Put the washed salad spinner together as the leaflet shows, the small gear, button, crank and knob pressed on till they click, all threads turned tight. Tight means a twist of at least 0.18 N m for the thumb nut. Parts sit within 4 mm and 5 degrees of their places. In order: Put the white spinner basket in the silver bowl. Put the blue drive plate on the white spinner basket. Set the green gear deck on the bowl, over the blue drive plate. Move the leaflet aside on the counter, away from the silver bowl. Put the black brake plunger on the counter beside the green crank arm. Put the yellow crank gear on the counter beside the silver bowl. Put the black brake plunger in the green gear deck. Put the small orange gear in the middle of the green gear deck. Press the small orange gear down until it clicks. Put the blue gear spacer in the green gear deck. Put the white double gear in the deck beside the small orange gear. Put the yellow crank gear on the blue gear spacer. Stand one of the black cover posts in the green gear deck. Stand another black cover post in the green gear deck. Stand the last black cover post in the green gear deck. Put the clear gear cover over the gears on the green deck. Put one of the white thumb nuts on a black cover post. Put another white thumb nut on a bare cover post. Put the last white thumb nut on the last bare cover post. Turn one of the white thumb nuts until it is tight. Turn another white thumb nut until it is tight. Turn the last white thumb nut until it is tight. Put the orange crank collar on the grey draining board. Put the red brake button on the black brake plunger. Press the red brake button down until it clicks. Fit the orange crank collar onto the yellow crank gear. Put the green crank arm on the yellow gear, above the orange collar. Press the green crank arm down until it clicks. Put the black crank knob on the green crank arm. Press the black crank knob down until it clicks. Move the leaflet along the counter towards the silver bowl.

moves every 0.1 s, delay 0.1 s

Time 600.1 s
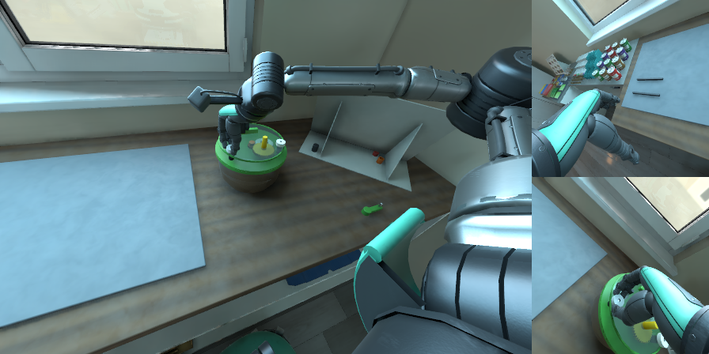C544 R485571352497600502451496587017t515530624i524561625m506563626r490543556l478541551e584515319 L368557233499600500590501457096t515512623i521394624m504394625r487393622l472396602e402572166 E465535

R500499500500524499500
R500499501500526499500t504518494i498493497
R501499501501521500500e480488505
R501499500501511500500m500489496
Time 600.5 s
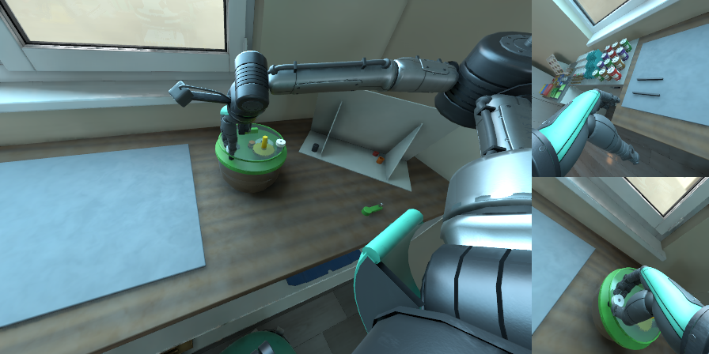C544 R485571352498600503477497597017t515530624i524561625m506563625r490543556l478541551e578512321 L368557233499600500590501457096t515512623i521394624m504394625r487393622l472396602e402572166 E465535

Rt505522492i499491497m500488495
Rt505524491i498490497m499487494
Rt505527490i498489496m499485493
R501499500500506500500
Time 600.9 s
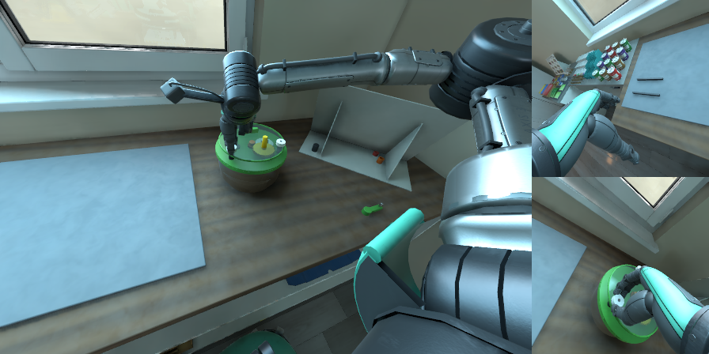C544 R485571352498600504487496599017t515530624i524561625m506563626r490543556l478541551e575509322 L368557233499600500590501457096t515512623i521394624m504394625r487393622l472396602e402572166 E465535

R501499501500516500500i498488496
R501499501499524500500
R501499501500527500500
R501499500500521499500
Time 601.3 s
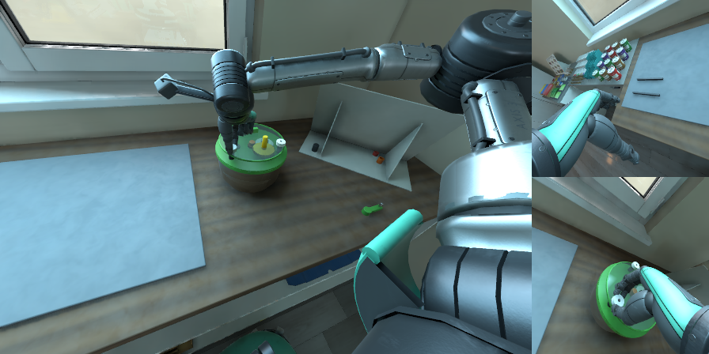C544 R485571352498600504506496600016t514531624i524560625m506563625r490543556l478541551e569508323 L368557233499600500590501457096t515512623i521394624m504394625r487393622l472396602e402572166 E465535

R501499500500511499500e487494501
Rt507526490i498491497
R502499500
Rt508525491i499492497m499486494
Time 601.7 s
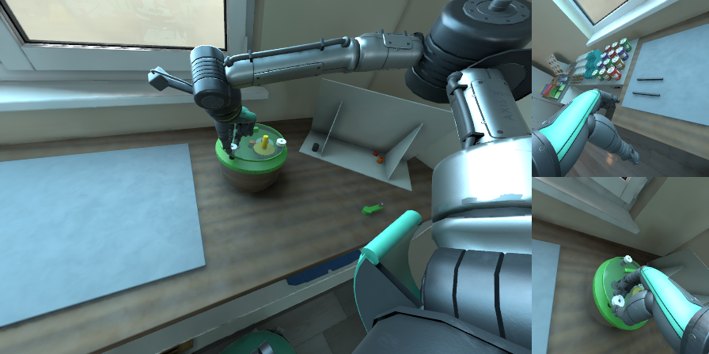C544 R485571352500600504525496597016t513531624i523559625m507563625r490543556l478541551e563506324 L368557233500600500590501457096t515512623i521394624m504394625r487393622l472396602e402571166 E465535

R502500500500506500500
R502500501500516500500t508524491i499493497
R501499501500524500500t508523491
R501499501500527500500t508522492i498494498m499487494
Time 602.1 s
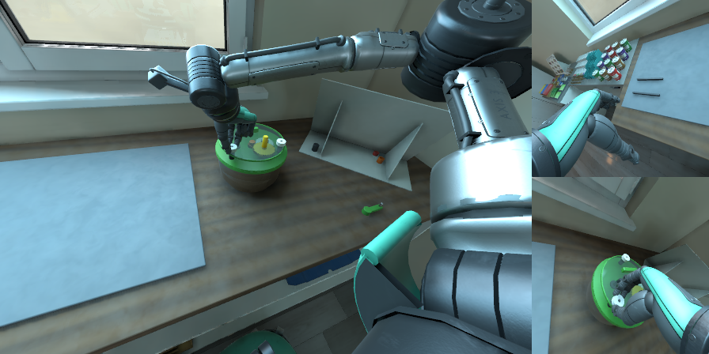C544 R485571352500600504534496594016t513530624i524559625m507563626r490543556l478541551e561505325 L368557233499600500590501457096t515512623i521394624m504394625r487393622l472396602e402571166 E465535

R501499500500521500500t508523492e480497501
R502499500500511500500t508524491i498494498m499486494
hold
hold
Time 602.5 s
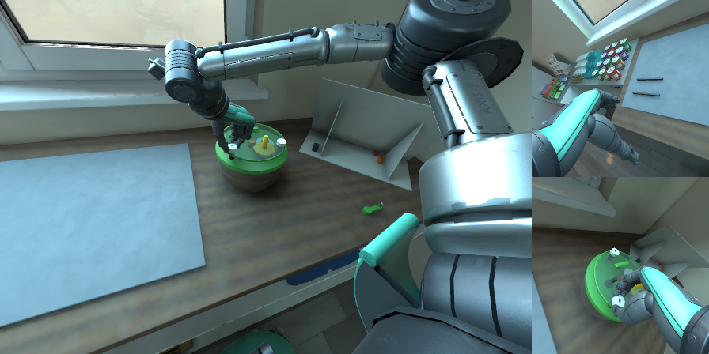C544 R485571352501600504559496581016t513530624i524558624m507564626r490543556l478541551e554505325 L368557233500600500590501457096t515512623i521394624m504394625r487393622l472396602e402571166 E465535

hold
R502500500500495499500t509522492i499495498
R502500500500489499500t509521493i499496498m498486494
R502499500500486500500t509520493m498487494
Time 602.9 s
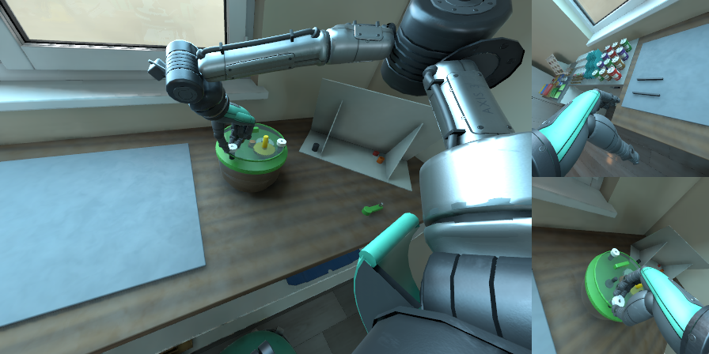C544 R485571352501600504555496583016t514530624i524558624m507563626r490543556l478541551e554505325 L368557233500600500590501457096t515512623i521394624m504394625r487393622l472396602e402571166 E465535

R502499500500486501500t506515495i499497499m499490496
R501499500500491500500t501505499i500498500m500497499
Rt498500500i500499500m501501500
Rt498499500i500501500m501502500
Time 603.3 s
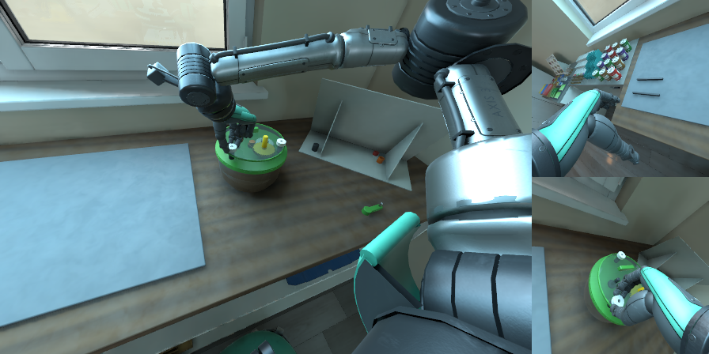C544 R485571352500600504542496591017t516529624i524560625m506563626r490543556l478541551e558505325 L368557233499600500590501457096t515512623i521394624m504394625r487393622l472396602e401571166 E465535

R501500500t499499500i500502500m501503500
Rt499499500i500503500m500503500
Rt499496499i500506500m500506500r500499501l500499501
Rt499495499i500507500r500499502l501498503
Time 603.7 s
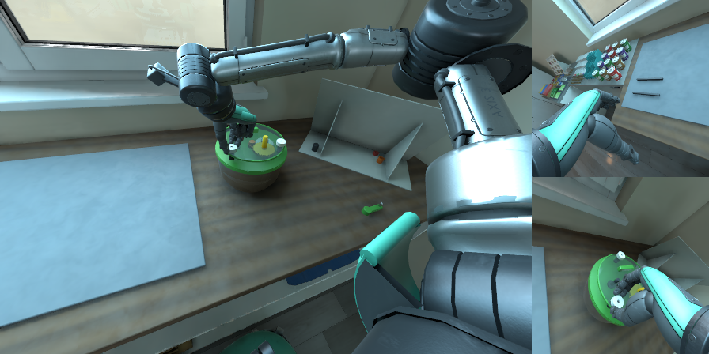C544 R485571352500600504542496591023t515527625i524562625m507566626r490543556l478541551e558505325 L368557233499600500590501457096t515512623i521394624m504394625r487393622l472396602e402571166 E465535

Rt500496500m499503500r500498506l501498505
Rt500499501i500504501r500499504
Rr501497504
Rr500498503l500500502
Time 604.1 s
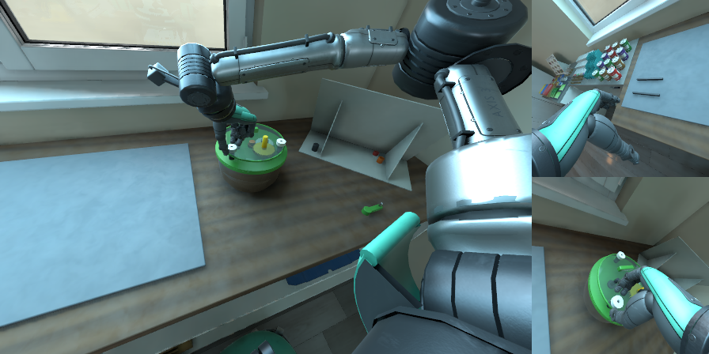C544 R485571352500600504541496591032t515522624i524569625m506570626r490541561l479539556e558505325 L368557233499600500590501457096t515512623i521394624m504394625r487393622l472396602e402571166 E465535

Rr500499503
Rr500500502l500500502
Rr500500502
R500499500500498500500r500500502l501500502
R500499500500489500500
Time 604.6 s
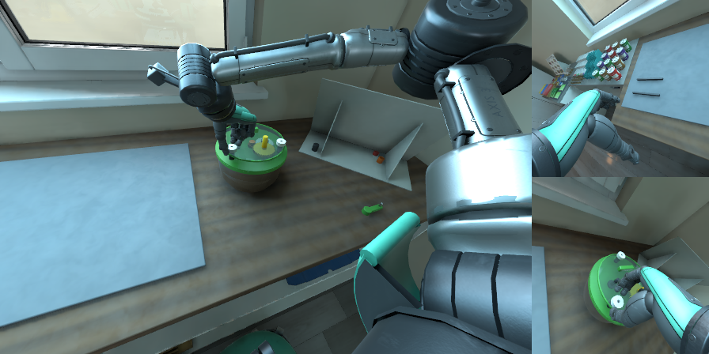C544 R485571352500600504541496591032t515523625i524570626m506570626r490539564l478539558e558505325 L368557233499600500590501457096t515512623i521394624m504394625r487393622l472396602e402571166 E465535

R500499500500479500500r500501501e522500496
R501500499500473500500
R501500499499474501500t500505500i500496500m500497500
R500500499500483501500t500507500i500493500m500494500
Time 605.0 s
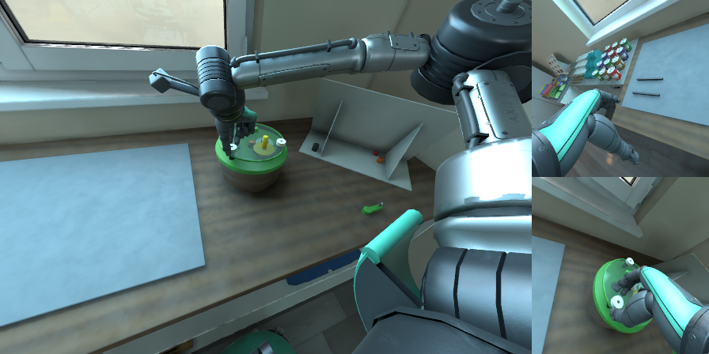C544 R485571352500600504513496599032t515523625i524570626m506570626r490540566l479539559e565506324 L368557233499600500590501457096t515512623i521394624m504394625r487393622l472396602e402571166 E465535

R500500500
R500500500500499500500t500501499i500494499m500494499
Rt501504499i499498499m500499499
Rt501513496i499494498m500496498r500501499l500500499
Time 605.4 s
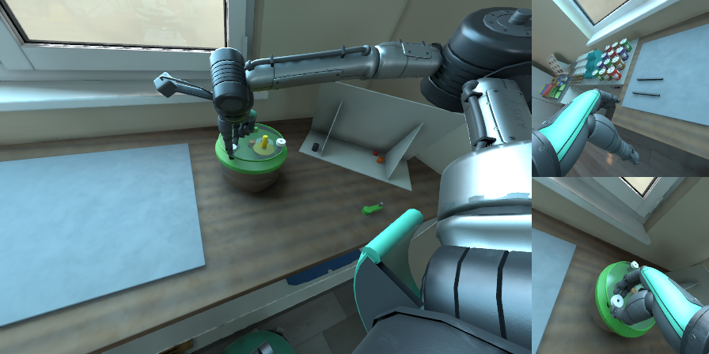C544 R485571352499600504502496600021t515527625i524562626m506564625r490540566l479539559e570508323 L368557233500600500590501457096t515512623i521394624m504394625r487393622l472396602e402571166 E465535

Rt502521494i498492497m500493497r500500497l500500497
Rt502523493i499490497m500491497
Rt502522493i498489497r500500497
Rr500500497l501501498
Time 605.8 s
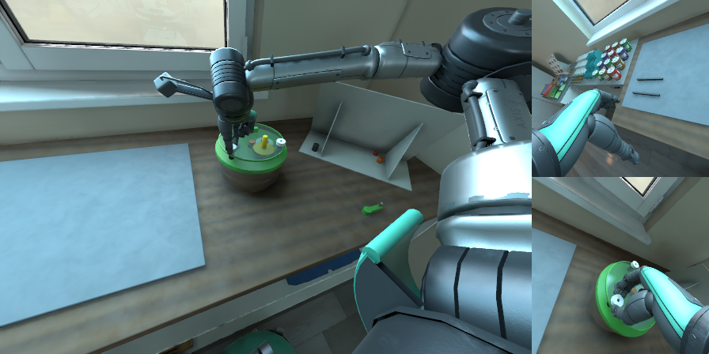C544 R485571352498600504502496600018t515530624i524562625m506563625r490540563l479539557e570508323 L368557233499600500590501457096t515512623i521394624m504394625r487393622l472396602e402571166 E465535

R500500500500502500500i498489496m499491496l501501498
R501500500500511500500t502523492m499490496r500500497l501501498
R501500501500520500500r500500497l500500498
R501499501500526500500t504525491i497489496l500500498e473493504
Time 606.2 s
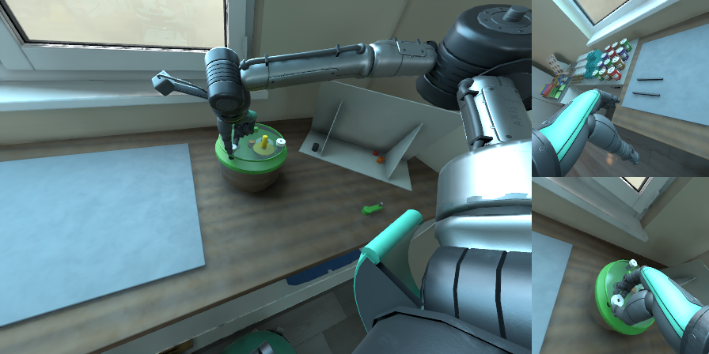C544 R485571352498600504512496599017t513530624i524561625m506563625r490540560l479540554e569507323 L368556233499600500590501457096t515512623i521394624m504394625r487393622l472396602e401571166 E465535

R501499501500525499500t506527490i497488496m500489495r500501497l500500498
R501500501500517499500t508527490l500501498
hold
Rt510528489m499487494r499501499
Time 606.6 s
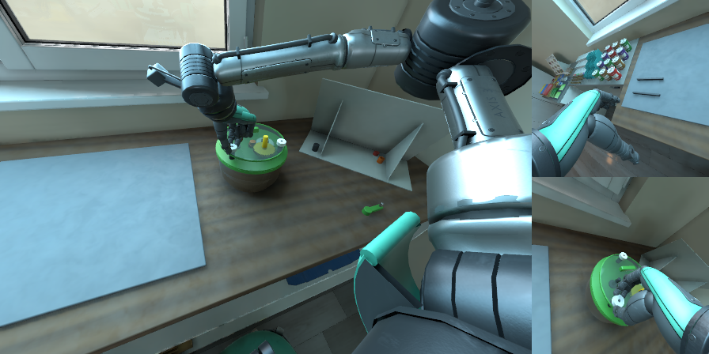C544 R485571352500600504539496592017t511530624i524560625m507564625r491541557l479541552e560505325 L368557233500600500590501457096t515512623i521394624m504394625r487393622l472396602e402571166 E465535

hold
hold
R502499501500494500500t506525490i498491496m499488495r500502499l500501499
R502499501500488500500t505523492i498492497m499489496
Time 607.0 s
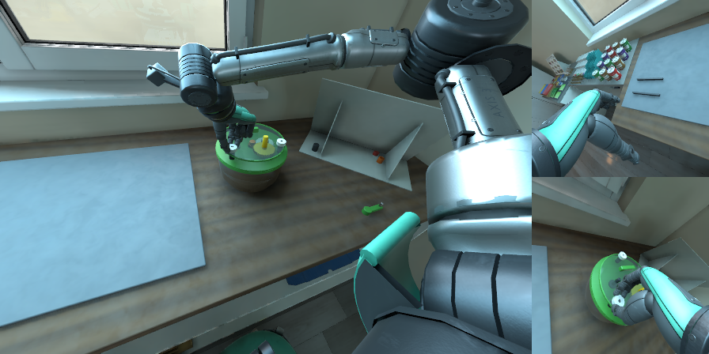C544 R485571352500600504539496592015t514531624i523559625m506563625r490542556l478541551e559505325 L368557233500600500590501457096t515512623i521394624m504394625r487393622l472396602e402571166 E465535

R502499500500486500500t504521492m499490495
R502499500500487500500t503516495i499494498m500493497e514500497
R502500501500491500500t500505498i500498499m500498499
Rt499500500i501500500m501501500r500499500
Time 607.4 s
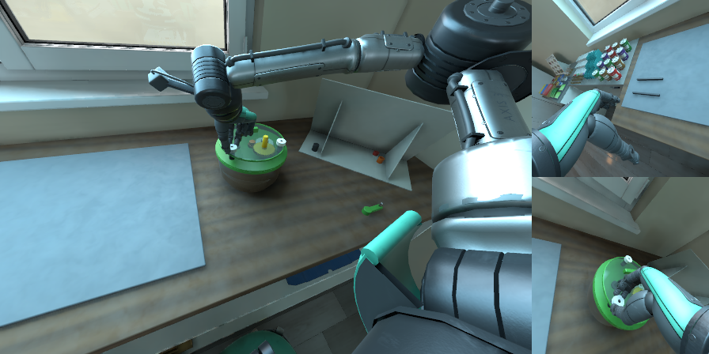C544 R485571352500600504521497598016t517530624i523560625m505563624r490543556l478542550e564506324 L368557233499600500590501457096t515512623i521394624m504394625r487393622l472396602e402571166 E465535

Rt498499500i500501500m500502500
Rt498499500i500502500m500503500
Rt499499500i499503500m500503501
Rt499496499i500506500m500506500r500500502l500499501
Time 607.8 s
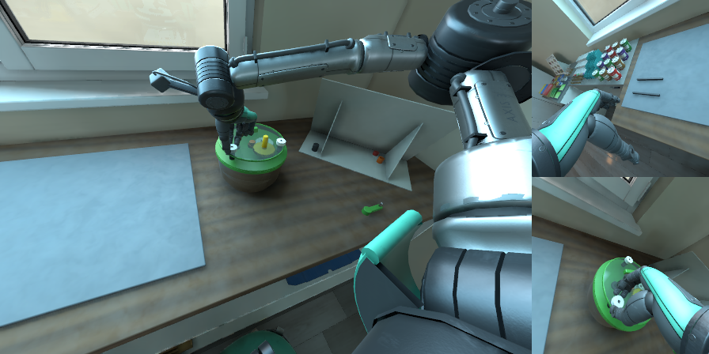C544 R485571352500600504520496598021t516527624i524562625m506565624r490542556l478542550e565506324 L368557233499600500590501457096t515512623i521394624m504394625r487393622l472396602e402571166 E465535

Rt498496499i500506500m500504500r500499504l500499503
Rt498496499i500505500r500498507l501498506
R500499499t499499501l501499504
Rt500500501i500502501r500500504l501498504
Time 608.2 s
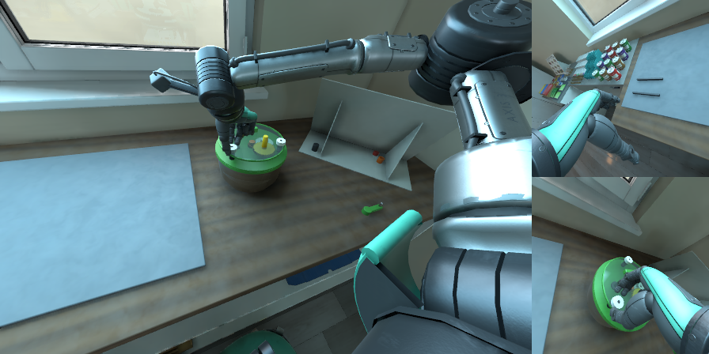C544 R485571352500600504520496598031t515523624i523568625m506569625r490541561l478540555e565506324 L368557233499600500590501457096t515512623i521394624m504394625r487393622l472396602e402571166 E465535

Rm501500501r500501503l500498503
Rr500500502l500499503
Rr500500502
hold
R500500500500499500500r500500501l500500501
R500499500500495500500
